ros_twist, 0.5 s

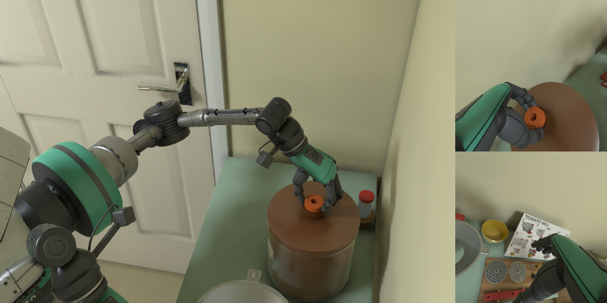R 429 38 395, 0 0 -100, 100 0 0, 96, tips 15 -12 123, 21 106 124, 4 106 125, -13 107 122, -28 104 102. L 398 549 251, 0 -2 -100, -96 -29 1, 38, tips 16 -19 125, 25 -71 126, 6 -71 126, -10 -43 56, -22 -42 51. Base. Camera 774 -119 1109, -50 54 -68, 76 64 -5

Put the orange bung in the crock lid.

right_twist: {linear: {x: 0.000, y: 0.000, z: 0.000}, angular: {x: 0.00, y: 0.00, z: 0.00}}
right_gripper: {position: 0.096}
right_thumb: {thumb_x: 0.000, thumb_y: 0.000, thumb_z: 0.000}
right_index: {index_x: 0.000, index_y: 0.000, index_z: 0.000}
right_middle: {middle_x: 0.000, middle_y: 0.000, middle_z: 0.000}
right_ring: {ring_x: 0.000, ring_y: 0.000, ring_z: 0.000}
right_little: {little_x: 0.000, little_y: 0.000, little_z: 0.000}
left_twist: {linear: {x: 0.000, y: 0.000, z: 0.000}, angular: {x: 0.00, y: 0.00, z: 0.00}}
left_gripper: {position: 0.053}
left_thumb: {thumb_x: 0.000, thumb_y: 0.011, thumb_z: 0.000}
left_index: {index_x: 0.000, index_y: -0.018, index_z: 0.000}
left_middle: {middle_x: 0.000, middle_y: -0.021, middle_z: 0.000}
left_ring: {ring_x: 0.001, ring_y: 0.004, ring_z: 0.012}
left_little: {little_x: 0.000, little_y: 0.003, little_z: 0.010}
cmd_vel: {linear: {x: 0.000, y: 0.000}, angular: {z: 0.000}}
